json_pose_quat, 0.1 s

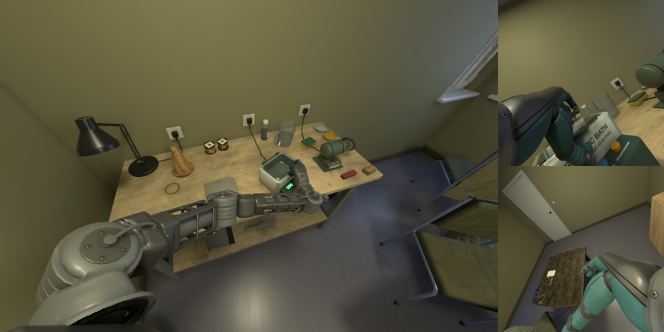R 392 -458 526, 86 -6 -50, -27 -89 -37, 96, tips 15 -12 123, 21 106 124, 4 106 125, -13 107 122. L 707 410 127, 33 65 -68, -30 -61 -73, 40, tips 15 -9 116, 15 -85 118, 6 -43 74, -10 -40 67. Base. Head 57 47. Camera 204 67 761, 37 57 -73, 84 -55 0
{"right": {"position": [0.392, -0.458, 0.526], "rotation": [0.094, -0.839, 0.217, -0.491], "gripper": 0.096, "thumb": [0.015, -0.012, 0.123], "index": [0.021, 0.106, 0.124], "middle": [0.004, 0.106, 0.125], "ring": [-0.013, 0.107, 0.122]}, "left": {"position": [0.707, 0.410, 0.127], "rotation": [0.387, -0.893, 0.208, -0.093], "gripper": 0.040, "thumb": [0.015, -0.009, 0.116], "index": [0.015, -0.085, 0.118], "middle": [0.006, -0.043, 0.074], "ring": [-0.010, -0.040, 0.067]}, "base": [0.000, 0.000, 0.000], "head": [0.994, 0.816]}

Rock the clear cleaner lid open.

{"right": {"position": [0.391, -0.458, 0.526]}, "left": {"position": [0.704, 0.423, 0.135], "rotation": [0.387, -0.894, 0.208, -0.094], "middle": [0.006, -0.043, 0.075]}, "head": [0.992, 0.815]}
